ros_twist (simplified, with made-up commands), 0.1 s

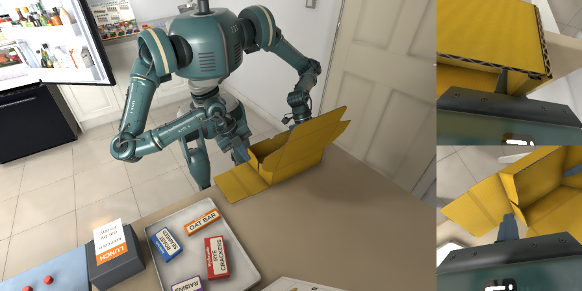R 371 -80 955, 31 33 -89, 20 89 40, 0. L 432 185 886, 51 -3 -86, 8 100 1, 9. Base. Camera 866 -446 1513, -69 36 -63, 52 85 -8

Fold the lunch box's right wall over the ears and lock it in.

right_twist: {linear: {x: -0.052, y: -0.071, z: -0.008}, angular: {x: 0.93, y: 0.42, z: -0.15}}
right_gripper: {position: 0.000}
left_twist: {linear: {x: 0.000, y: 0.000, z: 0.000}, angular: {x: 0.00, y: 0.00, z: 0.00}}
left_gripper: {position: 0.000}
cmd_vel: {linear: {x: 0.000, y: 0.000}, angular: {z: 0.00}}
